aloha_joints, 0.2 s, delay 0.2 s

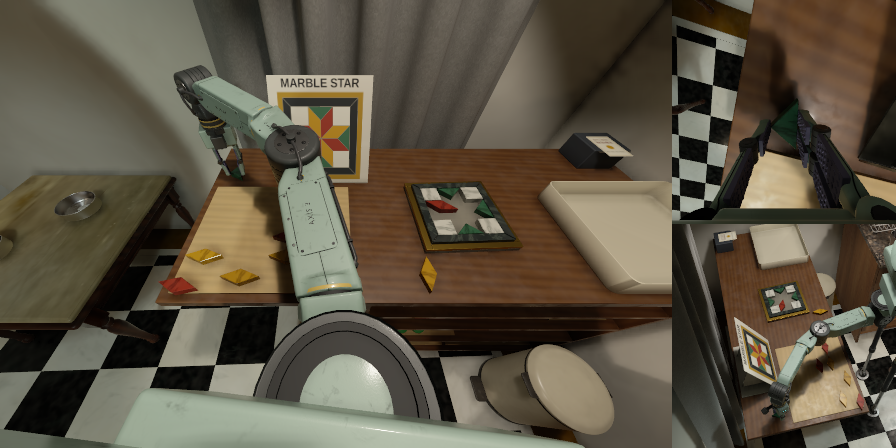R joints -13 98 -92 44 -83 95 35, 788 397 838, 0 0 -100, 38 -92 0, 33. Torso joints 581. Base. Camera 231 8 1303, 61 6 -79, 10 -100 0
[-0.226, 1.718, -1.605, 0.776, -1.448, 1.653, 0.610, 0.28, 0.581, 0.000, 0.000, 0.000]

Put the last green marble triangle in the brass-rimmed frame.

[-0.243, 1.751, -1.595, 0.738, -1.436, 1.689, 0.592, 0.00, 0.581, 0.000, 0.000, 0.000]
